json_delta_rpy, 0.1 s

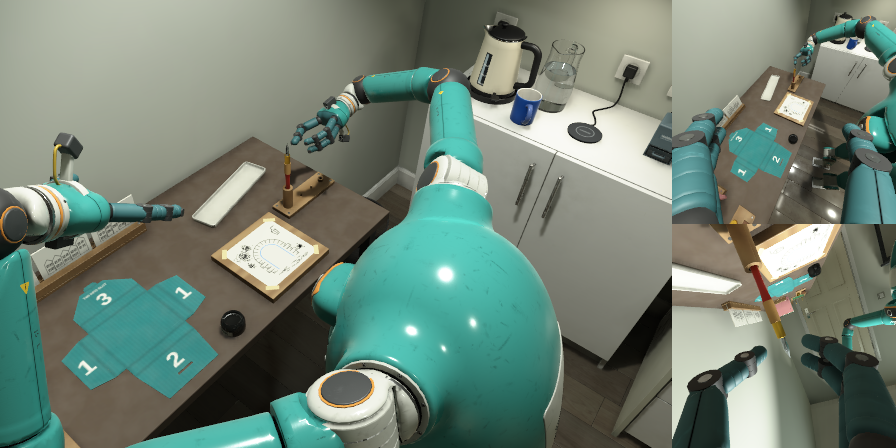R 428 -469 189, 32 93 -20, -87 37 32, 37, tips 0 -28 145, 12 27 147, -12 27 146. L 422 134 500, 13 -80 -59, -99 -15 -3, 126, tips 0 75 145, 12 -74 147, -12 -74 147. Base. Camera -18 533 999, 23 -67 -70, -93 -37 5

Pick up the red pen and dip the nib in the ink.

{"right": {"position": {"x": -0.3, "y": 0.5, "z": -13.3}, "rotation": {"roll": 1.1, "pitch": -5.4, "yaw": -0.4}, "grip": 0.29}}
